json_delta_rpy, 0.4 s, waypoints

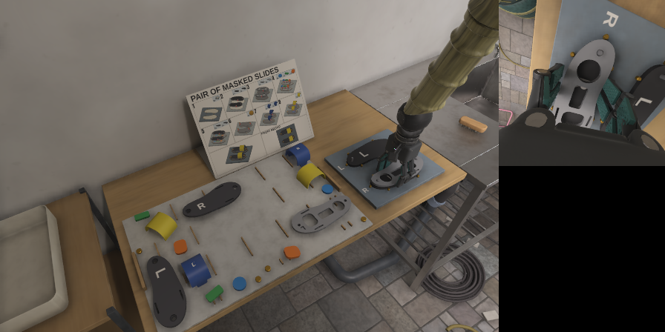R 318 -701 47, 1 0 -100, 82 -57 1, 69. Base. Camera 392 133 853, 33 -62 -71, -91 -41 -7

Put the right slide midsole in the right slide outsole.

{"arm": {"position": {"x": 0.2, "y": 0.2, "z": -3.8}, "rotation": {"roll": 0.0, "pitch": 0.0, "yaw": -0.1}, "grip": 0.58}}
